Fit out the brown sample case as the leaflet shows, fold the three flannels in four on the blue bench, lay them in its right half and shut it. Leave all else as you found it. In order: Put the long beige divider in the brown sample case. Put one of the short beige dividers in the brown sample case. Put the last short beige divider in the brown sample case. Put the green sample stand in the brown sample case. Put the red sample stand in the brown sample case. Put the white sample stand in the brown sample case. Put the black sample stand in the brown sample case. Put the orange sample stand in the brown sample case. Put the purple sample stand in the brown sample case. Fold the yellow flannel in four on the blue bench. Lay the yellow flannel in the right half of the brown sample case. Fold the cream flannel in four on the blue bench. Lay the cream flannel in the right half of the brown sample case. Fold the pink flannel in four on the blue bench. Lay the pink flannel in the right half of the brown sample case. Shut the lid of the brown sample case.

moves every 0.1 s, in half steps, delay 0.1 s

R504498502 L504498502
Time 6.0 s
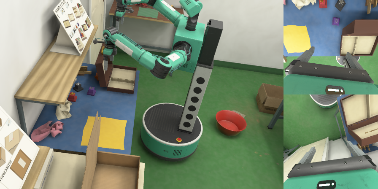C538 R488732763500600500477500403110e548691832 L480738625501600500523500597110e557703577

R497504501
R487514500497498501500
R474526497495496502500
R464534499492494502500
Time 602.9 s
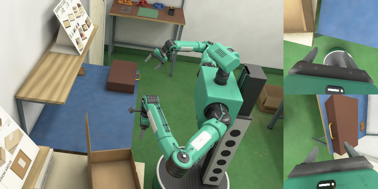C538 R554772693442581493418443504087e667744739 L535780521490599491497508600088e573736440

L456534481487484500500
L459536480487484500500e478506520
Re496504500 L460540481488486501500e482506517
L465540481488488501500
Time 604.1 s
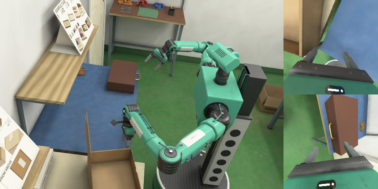C538 R554772693442581493418443504087e667745739 L518798512496596472477526594088e566741447

L500498496
L499500493
L499500488
L499500488
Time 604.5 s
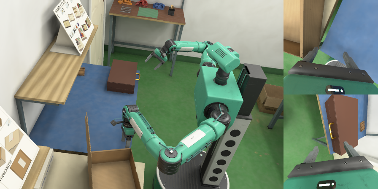C538 R554772693442581493418443504087e667745739 L517798511496596472477526594088e566741446

L499500488
L499500488
L499500488
L498500487
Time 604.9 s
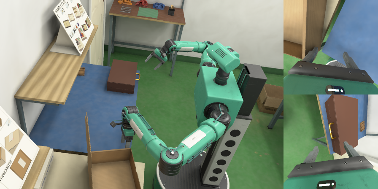C538 R554772693442581493418443504087e667745739 L517799509496596472477526594088e568741445

L500500487501502503500
L504500488501504503500
L508500489500504500500
L508500489500506500500
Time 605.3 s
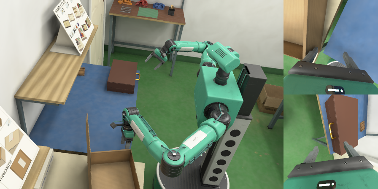C538 R554772693442581493418443504087e667745739 L517799507494596473479525594088e570741443

L510500490500506500500
L511500492500504500500
L512498495500504500500
L512498495500504500500
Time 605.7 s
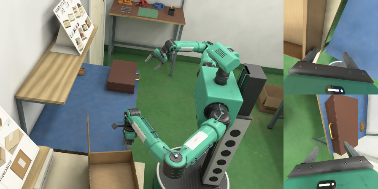C538 R554772693442581493418443504087e667745739 L519799505493596473482525595088e571741442

L510498494500504500500
L511500492
L513500493500502500500
L513500493500504500500
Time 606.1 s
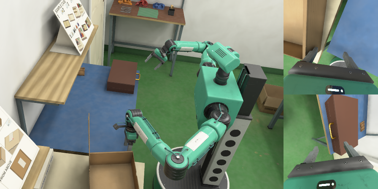C538 R554772693442581493418443504087e667745739 L521799504493596473485526595088e574742440

L512498495500504500500
L512498495500504500500
L513498493500504500500
L511500492500504500500
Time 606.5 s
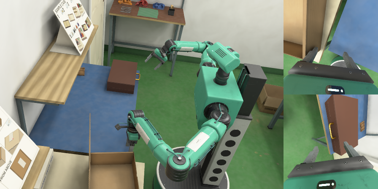C538 R554772693442581493418443504087e667745739 L523799503492596473488526596088e576742438

L511500492
L512500495500504500500
L513498493
L511498492500504500500
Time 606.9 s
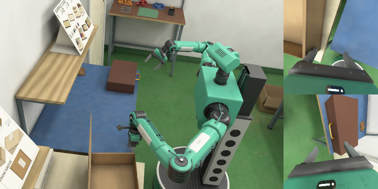C538 R554772693442581493418443504087e667745739 L525799502491596473490526596088e577742437

L509498491500504500500e509492491
L511500492500504500500
L511500492500504500500
L511498492500504500500
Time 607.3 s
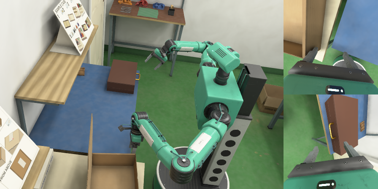C538 R554772693442581493418443504087e667745739 L527799501490596474493526596088e580741435

L509498491500504500500
L509498491500504500500
L511498492500504500500
L511500492500504500500
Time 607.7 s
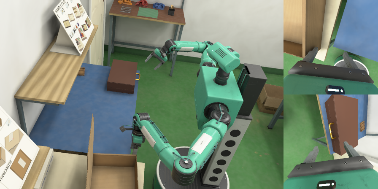C538 R554772693442581493418443504087e667745739 L529799499490596474496526597088e581741434

L509500491500504500500
L510498490500504500500
L510498490502504501500
L509498491502504501500
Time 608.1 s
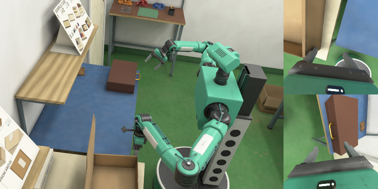C538 R554772693442581493418443504087e667745739 L531799497489596474499526597088e584741432

L508500493
hold
hold
L504496509498500499500
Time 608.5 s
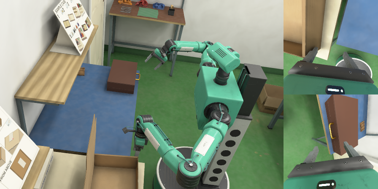C538 R554772693442581493418443504087e667745739 L532799497488596475500525597088e586741431

L507492522
L508488536500502500500
L511482542503502499500
L516478547505502498500
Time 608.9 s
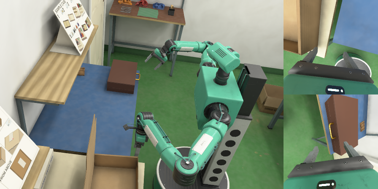C538 R554772693442581493418443504087e667745739 L533797502489596475501526597088e582741433

L517474548510502499500
L522470548512502499500
Re499500502 L525468546512502499500e484484512
L526464544512502499500
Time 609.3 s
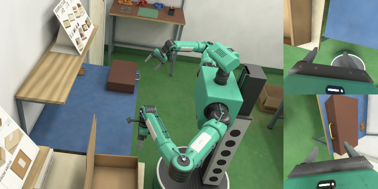C538 R554772693442581493418443504087e667745739 L537791513489598481503519598088e578739436

L528460540512502499500
L531458535512502499500
L530460528510502499500
L525468520507502499500
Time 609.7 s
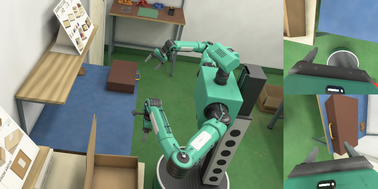C538 R554772693442581493418443504087e667745739 L543783521489599490504511599088e576736438

L519474515507502499500
hold
L504494500
hold
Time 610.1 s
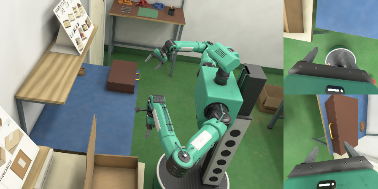C538 R554772693442581493418443504087e667745739 L546779524489599494505507600088e576734438

hold
hold
hold
hold
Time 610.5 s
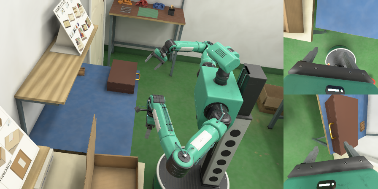C538 R554772693442581493418443504087e667745739 L546779524489599494505507600088e576734438

hold
hold
hold
hold
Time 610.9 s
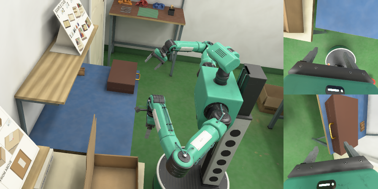C538 R554772693442581493418443504087e667745739 L546779524489599494505507600088e576734438

done
